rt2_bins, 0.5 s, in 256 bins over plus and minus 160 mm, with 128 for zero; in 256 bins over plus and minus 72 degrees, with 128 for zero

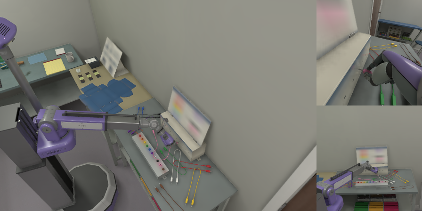R 823 -246 77, 49 8 -87, 17 -99 0, 0, tips 17 44 121, 17 65 123, 7 33 70, -8 29 64, -17 31 56. Base. Camera 440 -1114 1392, 21 68 -70, 95 -32 -3

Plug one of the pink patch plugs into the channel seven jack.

0 123 126 128 128 128 128 255 128 128 128 128 128 128 128 128 128 128 128 128 128 128 128 128 128 128
